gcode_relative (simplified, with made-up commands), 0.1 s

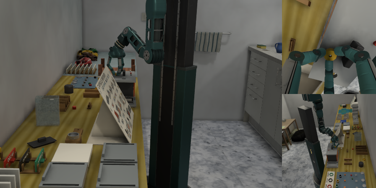R 58 -288 179, 0 0 -100, -59 81 0, 20, tips 0 -16 151, 18 11 152, -16 9 152. Base. Camera 1470 1143 620, -72 -63 -27, -66 75 3

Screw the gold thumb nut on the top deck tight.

G91 G1 X0.0 Y0.0 Z0.0 A0.0 B0.0 C0.0 S3.2
M100 (thumb) 0.0 -13.1 7.0
M100 (index) 19.0 12.0 11.0
M100 (middle) -19.0 11.0 12.0
